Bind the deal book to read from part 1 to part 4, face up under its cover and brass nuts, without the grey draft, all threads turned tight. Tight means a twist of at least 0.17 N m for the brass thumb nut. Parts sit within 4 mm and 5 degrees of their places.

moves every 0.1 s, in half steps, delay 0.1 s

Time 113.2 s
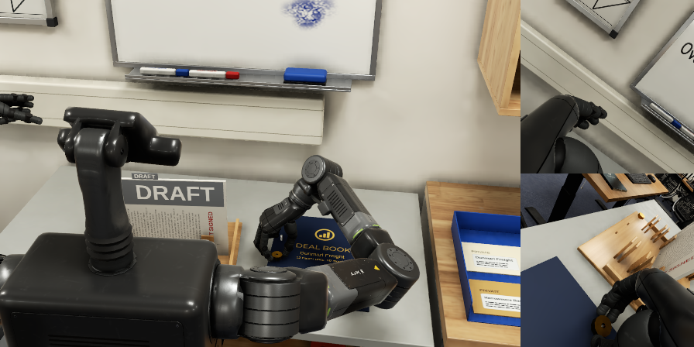C530 R510719540500600499401500489019t515529624i523564625m507564624r490540565l479539558e561686477 L374639566585530542544501410096t515512623i521394624m504394625r487393622l472396602e337694484

R501498496502610499500i500496499m500496499r500500497l501501497
R499498498502608499500i500495499
R498498499502602499500m500495499r500500497l500500498e510520460
R498498499502604499500r500501497l500500498e490542478
R500498500500606500500l500500498
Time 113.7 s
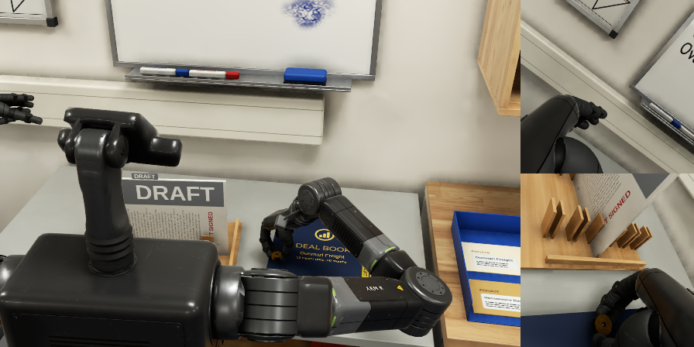C530 R510719539501600499434501575018t514531624i524564625m506564625r490540561l479540554e570688461 L374639565585530543544501410096t515512623i521394624m504394625r487393622l472396602e337694484

R500498500500608500500
R500498500502606499500t502508498i499496499m500496499r500501498l500501499
R500498500502578499500t501504499i500498499m500499499r500500499e464520536
R500498500501538498500t499500500i500501500m500501500r500499501l500500501
R502498499499476498500t500499500m500502500
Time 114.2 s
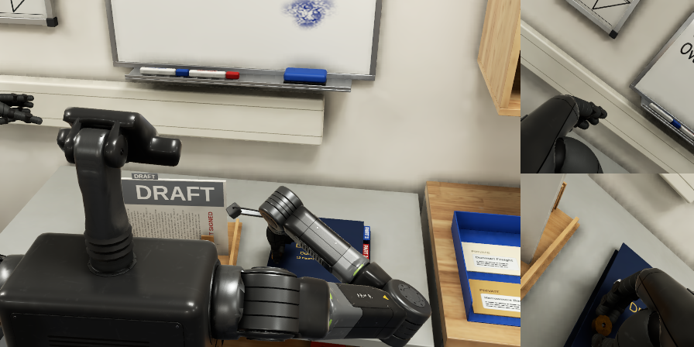C530 R510719539499600499516501599018t514530624i524563625m506563625r490541557l478541552e563697466 L374639565585530543544501410096t515512623i521394624m504394625r487393622l472396602e337694484

R502498499500422500500t500499500i500502500m500502500r500500501
R504498499500396500500t501498500i500503500m500503500
R501498498501394502500t500497500i500504500m500504500e535458476
R502496499501396502500
R502496499501400502500t500498500i500503500r500500502l501499502
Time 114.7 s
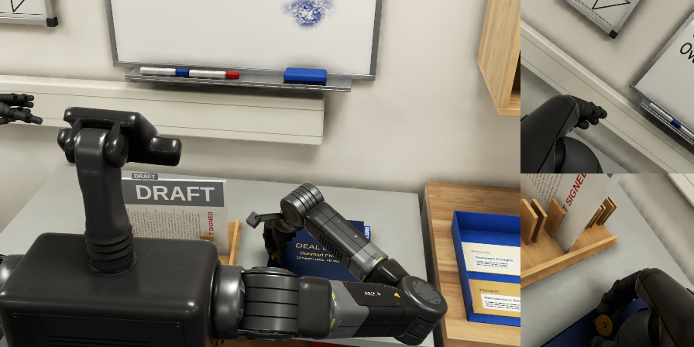C530 R510720539501600499457502590025t514527624i524567625m506567625r490540559l478540553e570690461 L374639565585530543544501410096t515512623i521394624m504394625r487393622l472396602e337694484

R500498500501414504500t501498500r500500504l501498503
R498498501501452504500m500501500
R500496500502484501500r500500503l500500502
Rl500500502
Rr500500502
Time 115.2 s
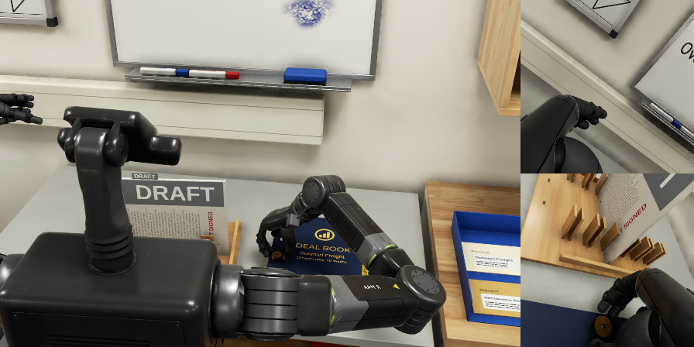C530 R509719540500600500414500551030t515524624i524570625m506570625r490540563l479538556e569688464 L374639566585530543544501410096t515512623i521394624m504394625r487393622l472396602e337694484

R501500498500484500500r500500502l500500502
R501500498498442501500
R500500500498404501500t500504500i500497500m500496500r500500501
R498498501500388500500t500505500i500496500l500501501
R500496500501404502500m500496500
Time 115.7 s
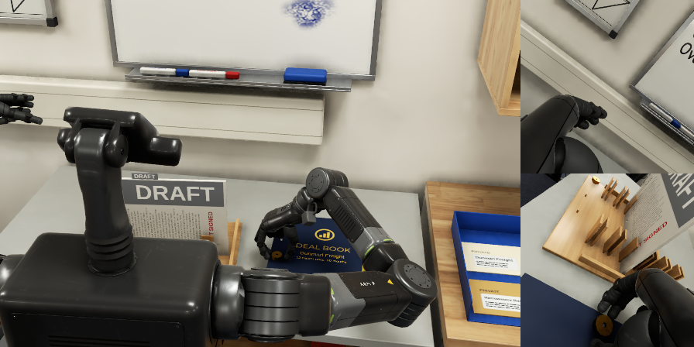C530 R510720540500600499401500516029t515525624i524569625m506569625r490540565l479538559e564688471 L374639565585530543544501410096t515512623i521394624m504394625r487393622l472396602e337694484

R499496498t500504500i500496500m500496500
R501498496500506500500t500503500i500496500m500496500
R503498495499560498500t500500499i500501500m500501500
R503498497499594498500t501504499i499500500m500500499r500500499l500500499
R501498498499608498500t502509498i499498499m500498499r500500497l501500497e555500426
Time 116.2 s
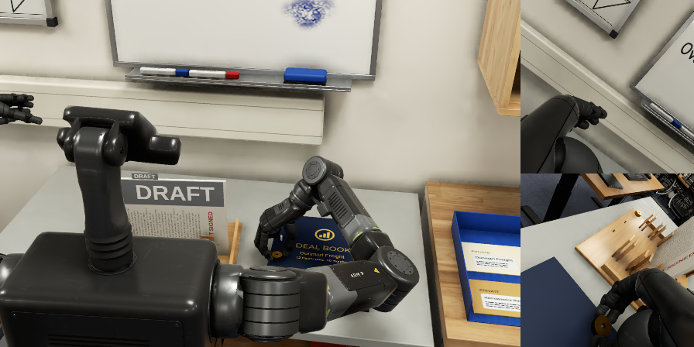C530 R510719540500600499400500493020t514529624i524564625m506563625r490540566l479539560e561688476 L374639565585530542544501410096t515512623i521394624m504394625r487393622l472396602e337694484

R499498498502610499500t501511498i499496499m500496499
R499498498502606501500t501509498r500500497l501501497
R500498500502602501500i500495499m500494498r500500497l501500498e515510463
R500498500500600500500t501509497l500500498
R500498500500600500500r500500497l500500498
